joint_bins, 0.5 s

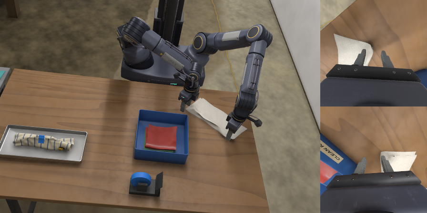R joints -23 57 32 91 -47 63 22, 387 114 52, 0 0 -100, -82 57 0, 45. L joints 27 41 24 81 -40 64 -113, 534 325 52, 0 -1 -100, 82 -57 0, 45. Torso joints 415. Base. Camera 1533 -121 1248, -68 7 -73, -3 99 12

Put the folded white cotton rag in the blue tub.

134 133 137 123 121 133 96 118 131 119 122 140 133 121 154 119 128 128 128 128
